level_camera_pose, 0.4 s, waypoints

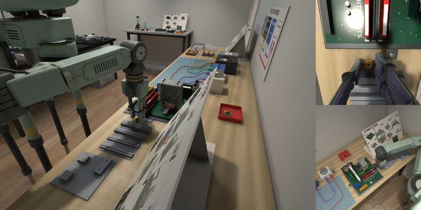R -80 380 569, 0 100 0, 93 0 -38, 26. Base. Camera 410, 0 51 86, 100 -1 0
R480595392500600500593500462026 B500500500

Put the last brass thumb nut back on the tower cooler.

R480597392500600500593500462026
